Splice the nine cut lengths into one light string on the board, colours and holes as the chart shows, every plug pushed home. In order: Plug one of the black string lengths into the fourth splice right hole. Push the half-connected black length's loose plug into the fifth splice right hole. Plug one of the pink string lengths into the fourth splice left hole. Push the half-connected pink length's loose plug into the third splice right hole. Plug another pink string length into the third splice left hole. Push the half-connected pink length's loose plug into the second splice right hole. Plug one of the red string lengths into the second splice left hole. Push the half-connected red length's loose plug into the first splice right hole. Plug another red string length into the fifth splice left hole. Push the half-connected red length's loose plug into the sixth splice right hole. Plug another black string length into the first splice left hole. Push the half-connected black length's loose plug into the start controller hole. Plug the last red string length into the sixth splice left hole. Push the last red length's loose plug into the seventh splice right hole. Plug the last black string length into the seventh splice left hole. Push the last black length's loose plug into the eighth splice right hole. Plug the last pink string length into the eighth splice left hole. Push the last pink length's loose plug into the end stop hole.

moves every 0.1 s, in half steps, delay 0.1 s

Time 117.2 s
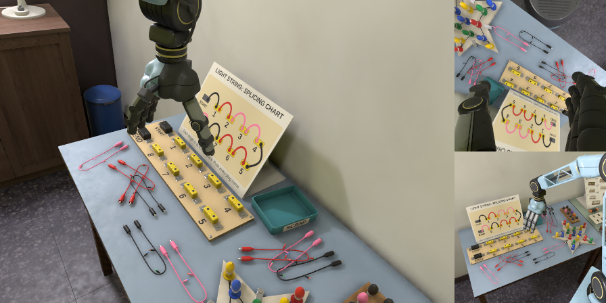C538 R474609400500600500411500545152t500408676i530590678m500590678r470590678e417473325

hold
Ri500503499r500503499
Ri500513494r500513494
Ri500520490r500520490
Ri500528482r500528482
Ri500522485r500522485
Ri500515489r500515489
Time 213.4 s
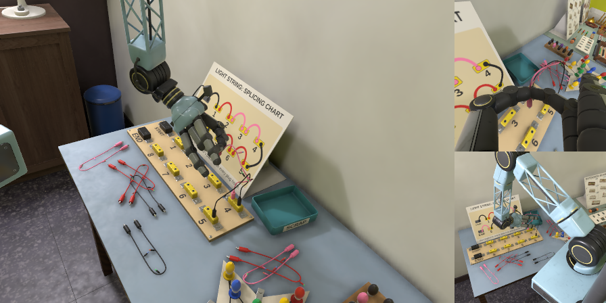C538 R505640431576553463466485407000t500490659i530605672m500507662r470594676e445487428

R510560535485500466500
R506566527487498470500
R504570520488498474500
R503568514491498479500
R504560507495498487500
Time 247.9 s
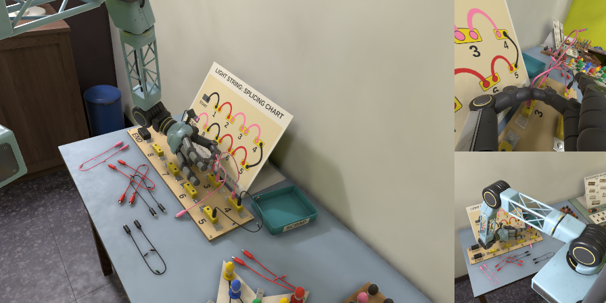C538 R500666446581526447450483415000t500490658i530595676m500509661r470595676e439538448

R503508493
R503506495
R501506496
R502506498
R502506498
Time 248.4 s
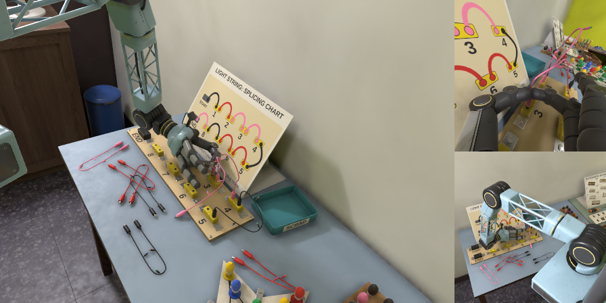C538 R501667445581526447450482415000t500490658i530595676m500509661r470595676e439539448

R500506498
R496504499m500487492
R492504500t500506496i500503499m500490494r500502499
R488504501t500504498i500508496m500494497r500508496
R488504501i500513493r500513493
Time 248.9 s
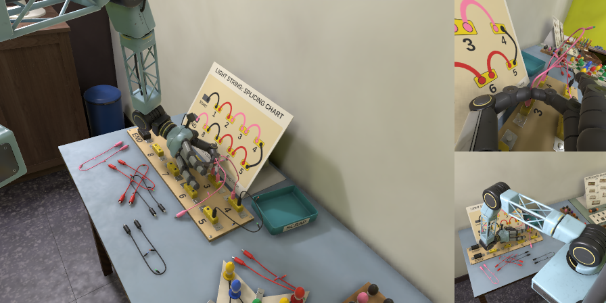C538 R500668445581525447450483415000t500490658i530596676m500509661r470596676e439540448

R492508502i500514492m500493496r500514492
R496512501i500512493r500512493
R498512500i500508494r500509495
R498512500i500505496r500506496
R498514500i500504497
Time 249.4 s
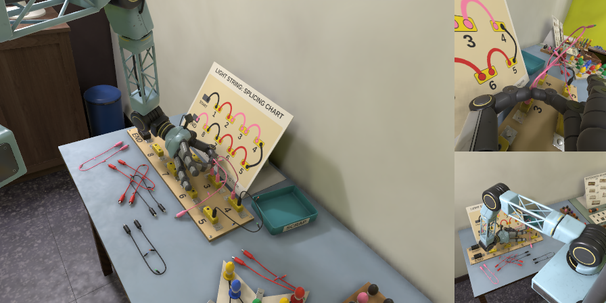C538 R499669445581525447450483415000t500490659i530613666m500510661r470615665e438541448

R498516498r500504497
R498518498
R500500500500500500500m500492496
hold
Rt500505497
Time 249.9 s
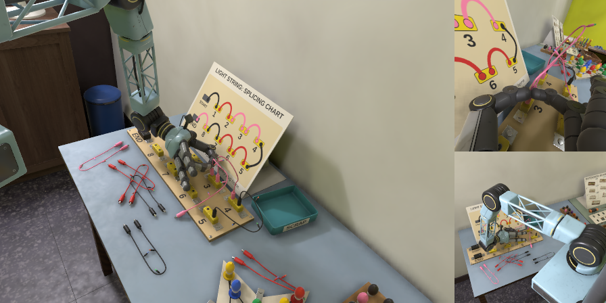C538 R499669446581525447450483415000t500489659i530617664m500510661r470618663e438541449

Ri500499501m500491496r500501499
Rt500506496i500498501m500490495
Ri500497502
R498502498500500502500m500489494r500501499
R496496499t500507496i500498501r500501499
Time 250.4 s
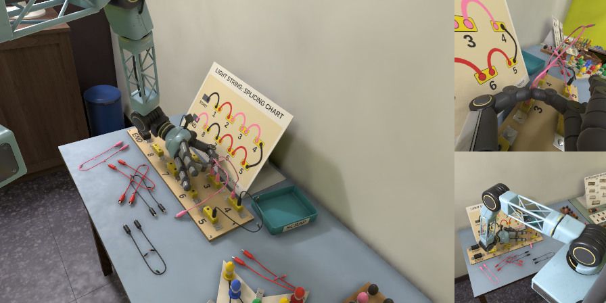C538 R499669445581525447450483415000t500489659i530614665m500509661r470616664e437541449

R498488500t500507495i500498501m500488493
R498480500i500498501m500489494
R498478500t500506496
R498486500t500505497m500492496
Rm500491495
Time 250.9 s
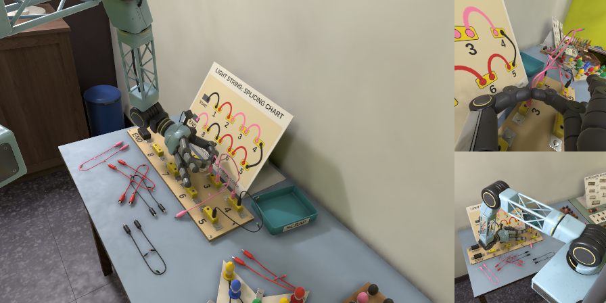C538 R499665445581526448451483415000t500489659i530612667m500509661r470614666e437537448

Rt500506496i500498501m500490495r500502498
Ri500496503m500489494r500501499
Rt500507495i500495504r500499500
Ri500495504m500488493
Rt500508495i500493504m500487493r500501499
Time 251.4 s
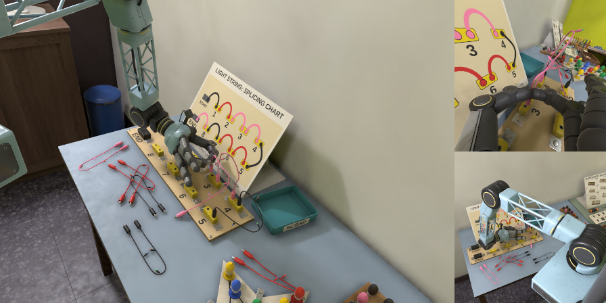C538 R499665445581526448450483415000t500489659i530608670m500509661r470610669e437537448

Rm500487492r500502499
Rt500509494i500495502m500486491r500502499
R502502502i500494503
R506504501i500494503r500499500
R506506501m500486492
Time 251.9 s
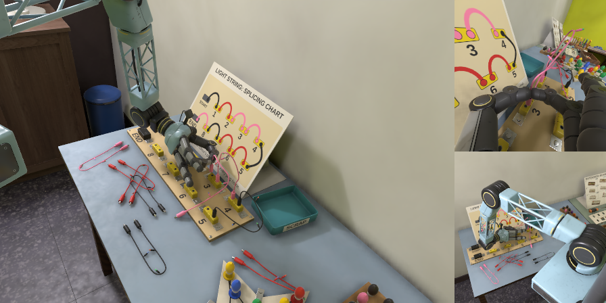C538 R499666446581526447450483415000t500490659i530599674m500509660r470609670e437537448

R505506503
R504504501i500498501
R503504497r500505497
R501506496
R502506498
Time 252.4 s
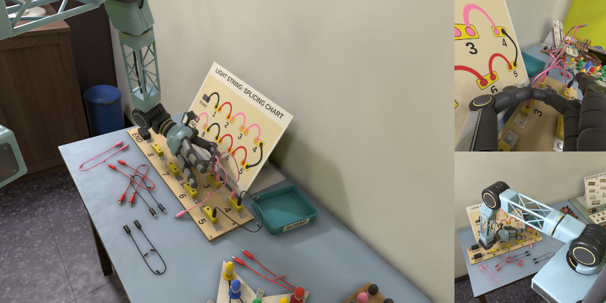C538 R500667445581526447450483415000t500490659i530595676m500509661r470604673e438538448

R502504498
R502504498
R502506498
R503506497t500508495
R500500500t500506496i500503498m500490495r500502498
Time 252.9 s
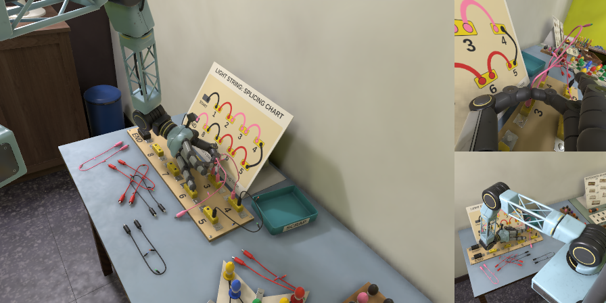C538 R501668445581526447450483415000t500490659i530595676m500509661r470608671e438540448

Rt500504498i500509495m500494497r500505496
Ri500513493r500508494
Rt500504497i500514493r500511492
Ri500511494r500511492
Ri500507496
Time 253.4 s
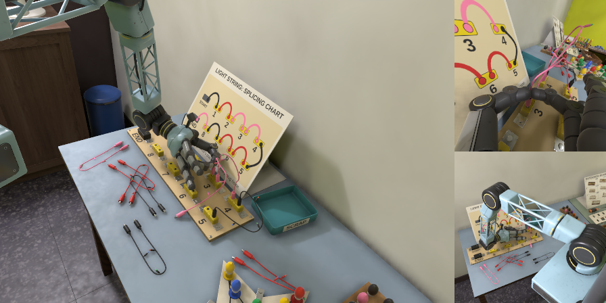C538 R500668445581526447450483415000t500489659i530609669m500509661r470612668e438540448

hold
R498502498i500502498
R493504497i500503498
R489506498i500502498
R492508500i500500499
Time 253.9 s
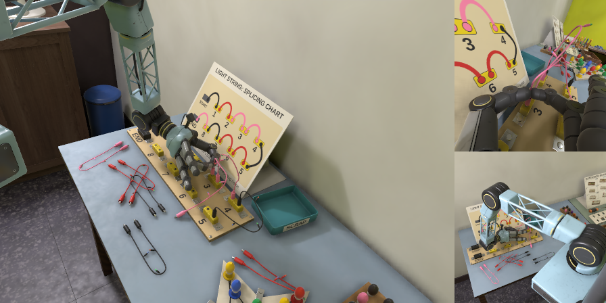C538 R500668445581526448450483415000t500489659i530616664m500509661r470617664e438540449

R498512500i500502498r500502498
R500514500
R500512498r500503497
R500512498i500507495
R500514500
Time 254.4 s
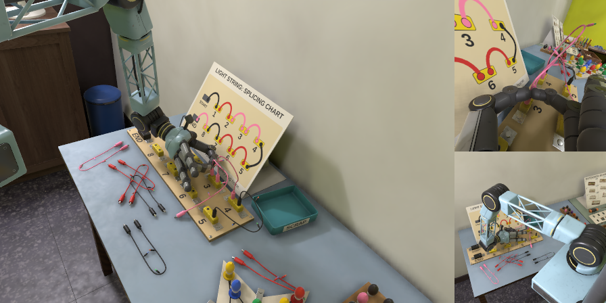C538 R499670445581525447450483415000t500489659i530614666m500509661r470615665e437541449

R498516500
R498514500r500506495
R498516500
R498518500
R500500500500500500500
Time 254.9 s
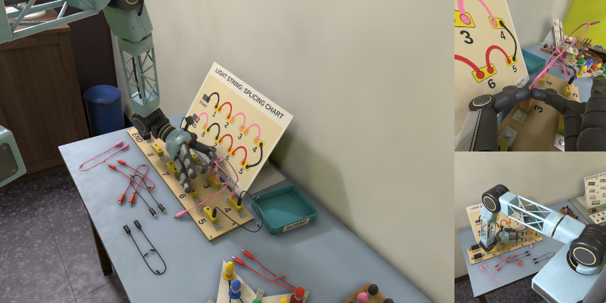C538 R499671445581525447450483415000t500489659i530620661m500510660r470616665e437543449

R498498500
hold
hold
Rt500506496i500499501m500492496r500503497
hold
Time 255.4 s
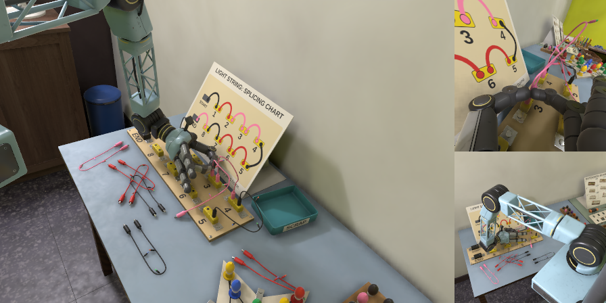C538 R499671445581525447450483415000t500489659i530620661m500509660r470616664e437543449

R498500500500500502500i500498501m500491496r500505496
Rt500502497i500500499m500496497r500505496
Rt500495499i500504496m500504499r500509493
Rt500491499i500507494m500510500r500505495
R498500500t500490499m500511500r500505495
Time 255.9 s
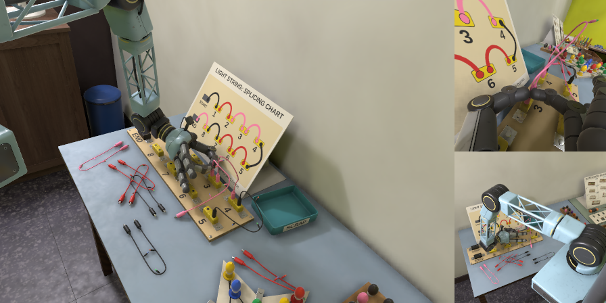C538 R499671445581526447450483415000t500486659i530620660m500510659r470621660e437542449

Rr500504496
Rt500496499m500503500r500505496
Rt500499500
Rr500504496
R500500500
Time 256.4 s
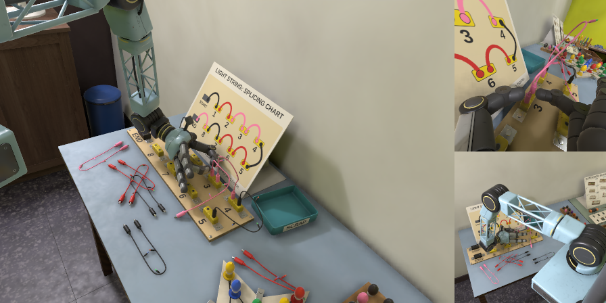C538 R499671445581526447450483415018t500478658i530624657m500519660r470624658e437542449

Rr500501499
R495494503
R487488507
R477478515500500502500
R468470521504500507500
